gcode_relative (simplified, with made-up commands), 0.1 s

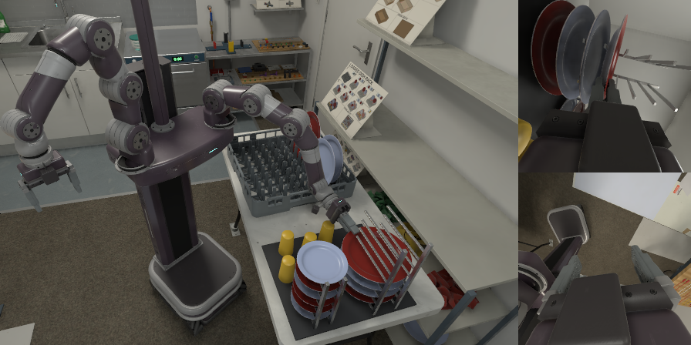R 127 -445 439, 0 -1 -100, 0 -100 1, 94. L 683 264 167, 94 -25 -22, 21 -6 98, 9. Base. Camera 955 -538 1083, -52 56 -65, 72 70 3

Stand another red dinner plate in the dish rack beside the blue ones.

T2 G91 G1 X1.0 Y-0.1 Z-0.1 A0.0 B0.0 C0.0 S0.0
